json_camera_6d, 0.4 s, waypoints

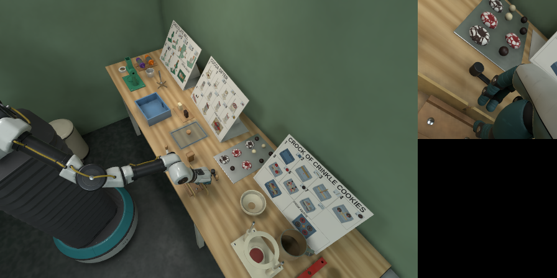R -36 203 1131, 0 60 80, 85 -42 32, 19, tips 15 29 124, 24 64 125, 6 64 126, -10 40 66, -22 39 60. Base. Camera 1072, 0 -60 -80
{"arm": {"position": [-0.036, 0.203, 1.131], "rotation": [-0.525, -0.680, 0.511, 0.851, -0.418, 0.318], "gripper": 0.019, "thumb": [0.015, 0.029, 0.124], "index": [0.024, 0.064, 0.125], "middle": [0.006, 0.064, 0.126], "ring": [-0.010, 0.040, 0.066], "little": [-0.022, 0.039, 0.060]}, "base": [0.000, 0.000, 0.000]}

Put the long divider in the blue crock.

{"arm": {"position": [-0.037, 0.207, 1.136], "rotation": [-0.524, -0.679, 0.513, 0.851, -0.418, 0.316], "gripper": 0.019, "thumb": [0.015, 0.029, 0.125], "index": [0.024, 0.064, 0.125], "middle": [0.006, 0.064, 0.126], "ring": [-0.010, 0.040, 0.066], "little": [-0.021, 0.039, 0.059]}, "base": [0.000, 0.000, 0.000]}
